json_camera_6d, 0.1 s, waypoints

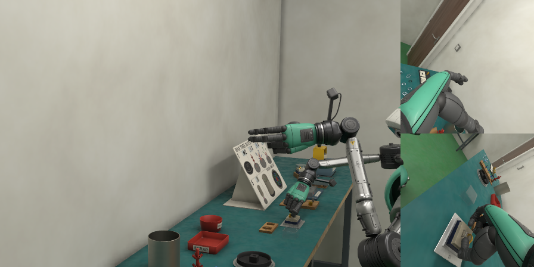R 372 331 2113, -31 93 22, -37 10 -92, 15, tips 17 26 106, 17 68 108, 7 43 74, -10 40 66, -22 39 59. L 174 -3 1443, -79 3 61, 60 -14 79, 96, tips 15 12 123, 24 -105 124, 6 -106 125, -10 -40 76, -21 -38 77. Base. Camera 696, 1 -99 -16
{"right": {"position": [0.372, 0.331, 2.113], "rotation": [0.877, 0.365, -0.313, -0.370, 0.096, -0.924], "gripper": 0.015, "thumb": [0.017, 0.026, 0.106], "index": [0.017, 0.068, 0.108], "middle": [0.007, 0.043, 0.074], "ring": [-0.010, 0.040, 0.066], "little": [-0.022, 0.039, 0.059]}, "left": {"position": [0.174, -0.003, 1.443], "rotation": [-0.108, -0.990, -0.092, 0.600, -0.139, 0.788], "gripper": 0.096, "thumb": [0.015, 0.012, 0.123], "index": [0.024, -0.105, 0.124], "middle": [0.006, -0.106, 0.125], "ring": [-0.010, -0.040, 0.076], "little": [-0.021, -0.038, 0.077]}, "base": [0.000, 0.000, 0.000]}

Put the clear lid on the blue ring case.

{"right": {"position": [0.372, 0.331, 2.113], "rotation": [0.872, 0.378, -0.311, -0.370, 0.092, -0.925], "gripper": 0.015, "thumb": [0.017, 0.025, 0.106], "index": [0.017, 0.068, 0.108], "middle": [0.007, 0.043, 0.074], "ring": [-0.010, 0.040, 0.066], "little": [-0.021, 0.039, 0.059]}, "left": {"position": [0.174, -0.003, 1.443], "rotation": [-0.108, -0.990, -0.092, 0.600, -0.139, 0.788], "gripper": 0.096, "thumb": [0.015, 0.012, 0.123], "index": [0.023, -0.106, 0.124], "middle": [0.006, -0.106, 0.125], "ring": [-0.010, -0.040, 0.067], "little": [-0.021, -0.039, 0.061]}, "base": [0.000, 0.000, 0.000]}
